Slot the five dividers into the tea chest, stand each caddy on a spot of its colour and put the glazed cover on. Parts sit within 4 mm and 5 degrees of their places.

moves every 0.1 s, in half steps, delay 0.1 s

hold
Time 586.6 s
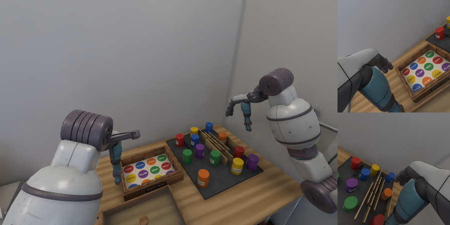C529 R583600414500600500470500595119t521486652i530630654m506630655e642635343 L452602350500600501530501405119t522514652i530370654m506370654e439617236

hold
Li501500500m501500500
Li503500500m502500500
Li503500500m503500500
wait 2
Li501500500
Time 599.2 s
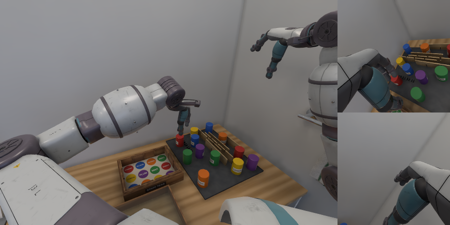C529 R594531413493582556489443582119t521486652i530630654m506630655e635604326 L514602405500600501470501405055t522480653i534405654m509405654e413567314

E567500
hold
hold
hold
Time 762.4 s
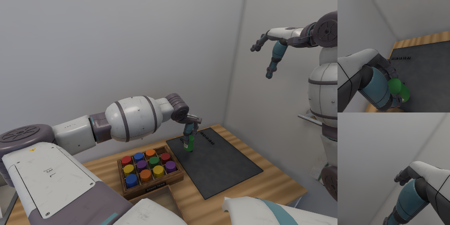C529 R594531413493582556489443581119t521486652i530630654m506630655e635604326 L520621410500600501454501411042t521474653i534412655m509411654e415562318

L386500516500490500500
L394500514499490502500
L408500513500492500500t503484497i499508498
L431502509500494500500
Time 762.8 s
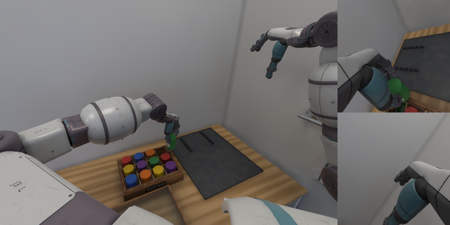C529 R594531413493582556489443581119t521486652i530630654m506630655e635604326 L498621413500600501460501408042t521474653i534412655m509411654e408558306

L449504508
L472504505499498502500
hold
hold
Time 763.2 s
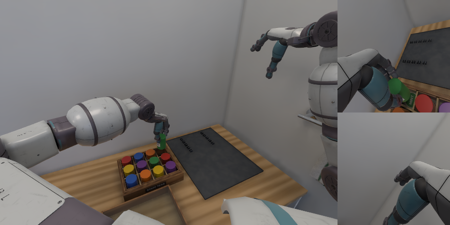C529 R594531412493582556489443581119t521486652i530630654m506630655e635604326 L487622414500600501463501407042t522474653i534412655m509411654e405557301

L500498500
hold
L500502500
L500520500501500498500
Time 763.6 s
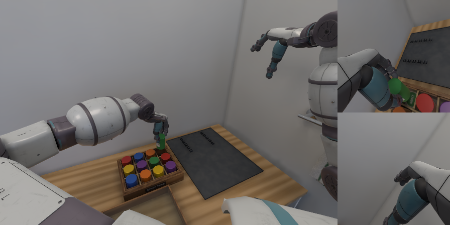C529 R594531413493582556489443582119t521486652i530630654m506630655e635604326 L486621414499600501463500407042t522474653i534412655m509411654e405557301

L500542500
L498562499501498498500
L501572498t501487498i499506499m500506499
L499570497t500496500i500502500m500502500
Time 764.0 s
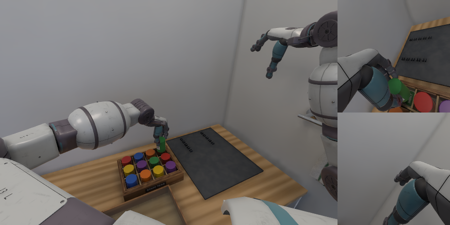C529 R594531412493582556489443581119t521486652i530630654m506630655e635604326 L486628414500600501463501407042t522474653i534412655m509411654e405558301

L500560500t500501500i500499500m500499500
L498544499
L500528500i500499500
L501514498t500501500i500499500m500499500
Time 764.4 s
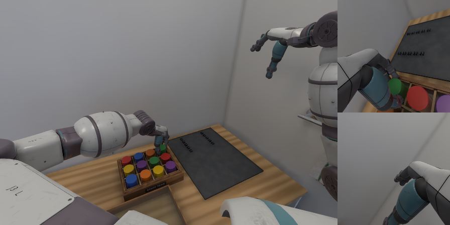C529 R594531413493582556489443582119t521486652i530630654m506630655e635604326 L486641414501600501464501407045t522476653i534411655m509410655e406560303

Lt500503500i500497500m500497500
Lt500506500i500493500m500494500
Lt500504500
Lt500501500i499497500m500498500
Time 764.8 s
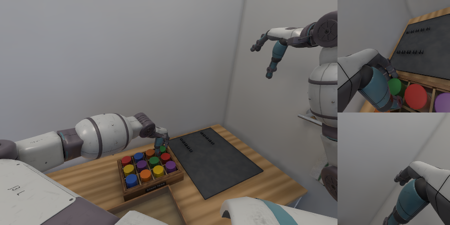C529 R594531412493582556489443581119t521486652i530630654m506630655e635604326 L486643414501600501464501407052t522479653i534407655m509406655e406560303

L500488500
L498470499
L496456486500504500500t500495500i500504500m500504500
L494456462500510500500t500494500i500506500m500506500
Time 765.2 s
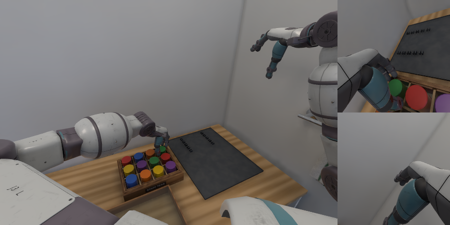C529 R594531413493582556489443582119t521486652i530630654m506630655e635604326 L486640414501600502464502407056t522480653i533404655m509404655e406560302

L491464431500518500500i500506500m500506500
L486478403500526500500t500496500i500505500m500505500
Re500502500 L482490385498530499500t499496500e467460411
L481498377498532499500t500497499i500503499m500502499e470462406
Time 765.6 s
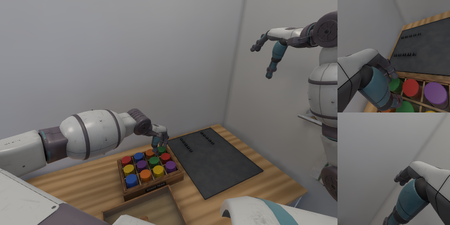C529 R594531413493582556489443582119t521486652i530630654m506630655e635604326 L485633402500600502454502411043t522474653i533411655m509411655e402554292

L483500378498532499500t499500500i500501500e474464403
L481504377497532501500t500499500
L481506377496532500500m500499500
L483504378497532498500t500499500
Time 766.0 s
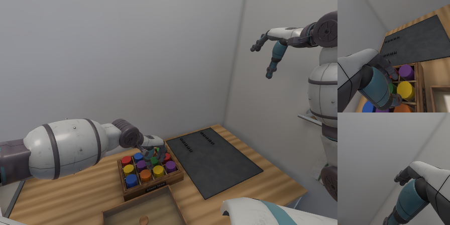C529 R594531413493582556489443582119t521486652i530630654m506630655e635604327 L482633378500600502436502424039t521472653i533413655m509413654e397546273

L481502377498532499500e494464405
L481502377498532499500e498472405
L481502377497532501500e501476404
L483504378497532501500e503474403
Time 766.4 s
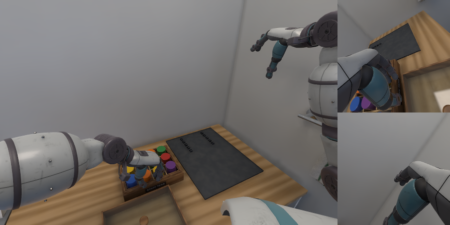C529 R594531413493582556489443581119t521486652i530630654m506630655e635604327 L478633354500600502420501439038t521471653i533413655m509412654e395538253

L483508387497530501500e508482413
L487516401497526498500e509492427
L489522425497520498500
L493526455497512501500
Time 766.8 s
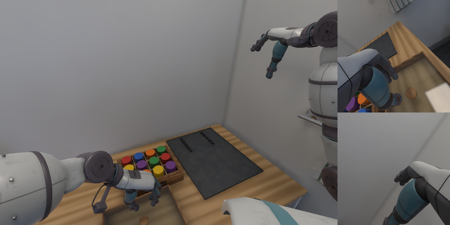C529 R594531412493582556489443581119t521486652i530630654m506630655e635604326 L476635331500600502410501457038t521471653i533413655m509412654e397534236

L496522479497506501500
hold
L498504499
hold
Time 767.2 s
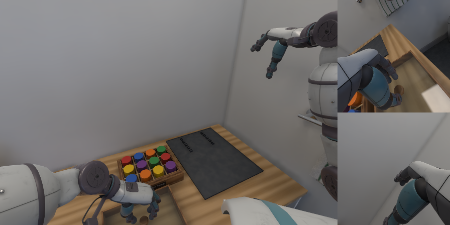C529 R594531413493582556489443582119t521486652i530630654m506630655e635604327 L475639325500600501408500462038t521471653i533413655m509412654e397534233

hold
L500518500
L499536502t500499500i500503500m500501501
L499544502t500495500i500506500m500504501
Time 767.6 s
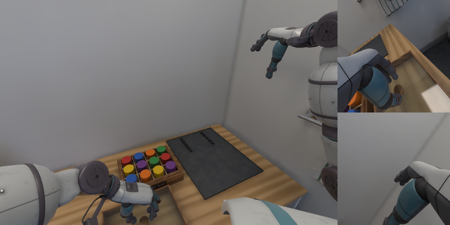C529 R594531412493582556489443581119t521486652i530630654m506630655e635604327 L475640325500600501408500462038t521471653i533413655m509412654e397534233

L499536502i500506500m500505500
L500520500t500496500i500506500m500506500
L501510498t500496500i500501500m500506500
Lt500496500m500500499
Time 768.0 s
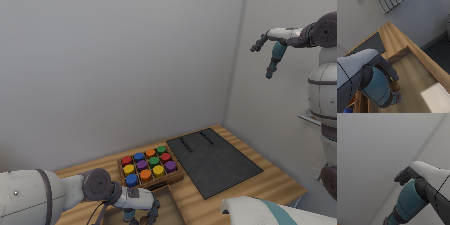C529 R594531413493582556489443582119t521486652i530630654m506630655e635604327 L475647326500600501408500462028t522467653i534419655m509417655e396535238

L498502499t500501500i500503499m500501499
Lt501490497i499508498m500507498
Lt502479493i498514496m499513496
Lt502478493
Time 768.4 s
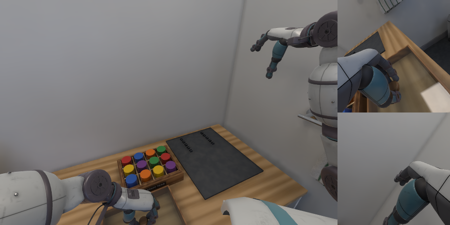C529 R594531413493582556489443582119t521486652i530630654m506630655e635604327 L474647325500600501408500462024t522465653i534422655m509420654e396535238

L500488500
L500468500
L501438503t502477493m500511496e504494463
L502406505t502474492i498514496m500513495e507492454
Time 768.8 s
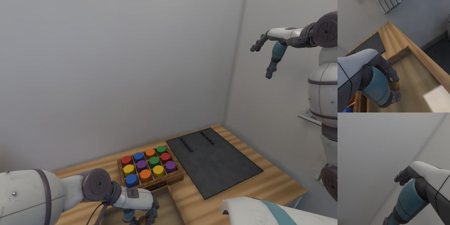C529 R594531413493582556489443582119t521486652i530630654m506630655e635604327 L474645326500600501408500462022t522464653i533422654m508420654e397535237

L500396521t502471490i498515495m500514494e507496467
L499404543t503470489i498516495m500515494
L498428574
L496454598m499515494
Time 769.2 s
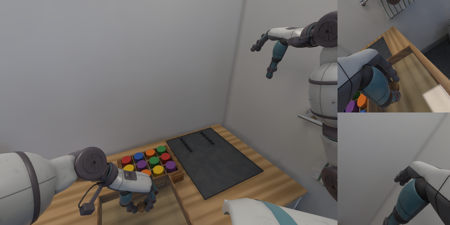C529 R594531412493582556489443581119t521486652i530630654m506630655e635604327 L474627329500600501408500462022t521464653i534423655m509420654e398534231

L494478613
L495492616
L495496616e495536603
L496498614e501540601
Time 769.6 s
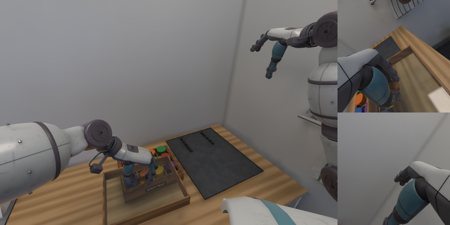C529 R594531413493582556489443582119t521486652i530630654m506630655e635604327 L473621350500600500408500462021t521463653i534423655m509420655e395538248

L495496616
L496498614
L495496607
L497498592
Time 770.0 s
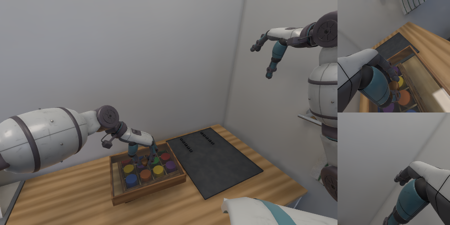C529 R594531413493582556489443582119t521486652i530630654m506630655e635604327 L471620376501600500408500462021t521463653i534423655m509420655e397547273

L497498571
L499502547
L497502526
hold
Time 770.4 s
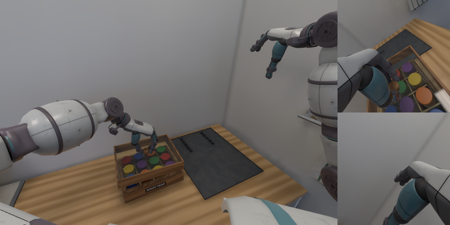C529 R594531413493582556489443582119t521486652i530630654m506630655e635604327 L471621389500600500408500462021t521463652i534423655m509420655e398550282

hold
L501496498502500501500
hold
L500500500
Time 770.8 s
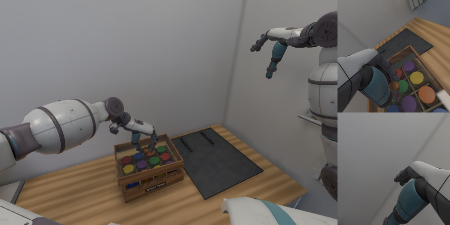C529 R594531413493582556489443582119t521486652i530630654m506630655e635604327 L471621390500600501408500462021t521463653i534423655m509420655e399550283

L500510500503498499500
L501522498504496497500
L499528497505494496500
L499530497502494497500
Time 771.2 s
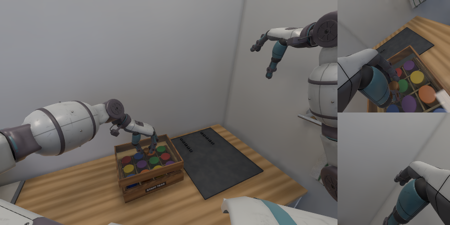C529 R594531413493582556489443582119t521486652i530630654m506630655e635604327 L471623390500600502408501461021t521463653i534423655m509420655e399550282

L498528499501496498500
L500528500t503477493i497512496m499512495
L500522500t501492498i499504499m500504499
L500518500t500501500i501500500m500499500
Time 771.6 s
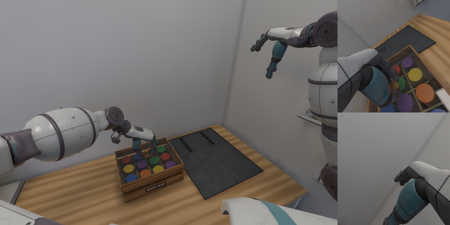C529 R594531413493582556489443582119t521486652i530630654m506630655e635604327 L471630390502600503409503458021t521463653i534423655m509420655e398550282

L500514500i501500500
L501512498i500499500
L501508498t500500499m500499500
Lt500502500i499497500m500497500
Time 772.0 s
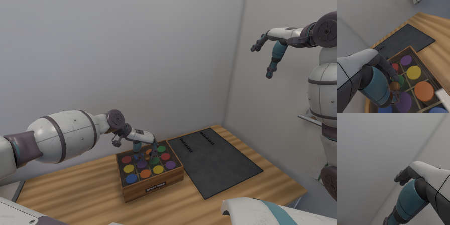C529 R594531412493582556489443581119t521486652i530630654m506630655e635604327 L471633390502600504409503458025t521466653i535421655m509418655e399550283

Lt500507500i500492500m500493500
L500502500t500511500i500489499m500491499
Lt500507501m500494500
Lt500500501i499499500m500501500
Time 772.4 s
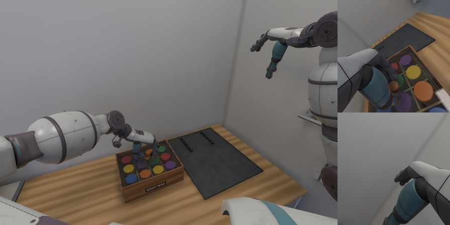C529 R594531413493582556489443582119t521486652i530630654m506630655e635604327 L471634390502600503409503458039t521472653i534414655m509412655e399550283

L500486500t500500501i499498500m500499500
L500466500t500499500i499500500m500501500
L496438495t500503500i500496500m500496500
L486416488t500501499i500498500m500498500e491490467
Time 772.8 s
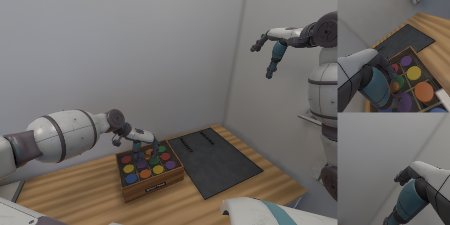C529 R594531413493582556489443582119t521486652i530630654m506630655e635604327 L471631390502600504409503458044t521474654i533410654m509410654e399550282

L471406475t500503500i500497500m500497500e488490452
L456410460497500501500t500501500i500500501m500499500e488484443
L444420448t500504500i500497500m500497500e489478434
L438428443495500502500t500501500i500499500m500499500e489482430
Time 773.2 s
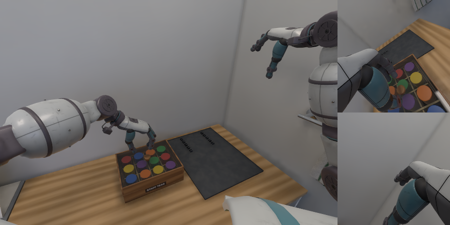C529 R594531413493582557489443581119t521486652i530630654m506630655e635603326 L466614385502600504409503458049t521477653i533407655m509407655e397547274

L441432446t500503500i500497500m500498500
L449444451495500502500t501500500i500499500m500499500
L461458462t500503500i500497500m500497500
L472470475t500506500i500494500m500494500
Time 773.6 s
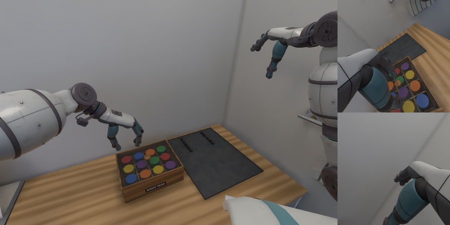C529 R594531412493582556489443581119t521486652i530630654m506630655e635604326 L454600374501600502409501458054t521479653i533405655m509405655e395544260

L484484487t500510500i500491500m500491500
L493494496t500509500i500492500m500492500
hold
Lt500502500
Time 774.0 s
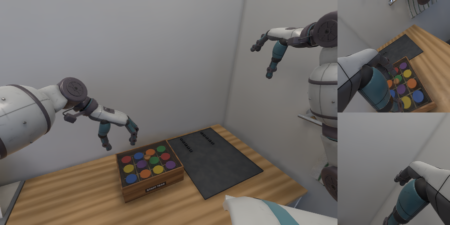C529 R594531413493582556489443581119t521486652i530630654m506630655e635604326 L451596370500600501409501458071t521488653i534396655m509396655e395543256

hold
hold
hold
hold
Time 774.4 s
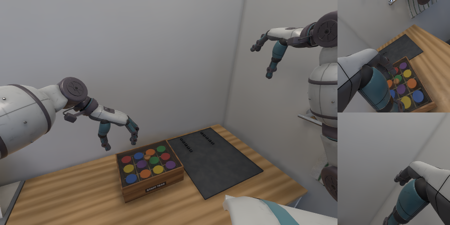C529 R594531413493582556489443582119t521486652i530630654m506630655e635604326 L451596370500600500409500458075t521490653i534394655m509394655e395543256

hold
hold
hold
hold
